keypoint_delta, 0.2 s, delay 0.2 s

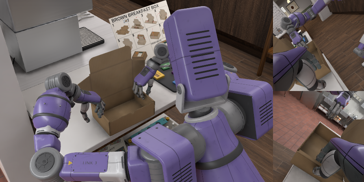R 23 853 1088, 0 100 0, -82 0 -57, 8, tips 15 33 125, 21 57 126, 4 56 126, -13 58 122. L -182 789 876, 0 100 0, -82 0 -57, 36, tips 15 -22 125, 21 -71 125, 4 -76 125, -12 -73 121. Base. Camera 1783, -1 60 80, 100 2 0

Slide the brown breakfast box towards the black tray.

R500501500494499496507499505t501517495i500494498m500498498r500498499 L500500500504500503496500498t500502500i500499500m500503500r500500500 B500500500
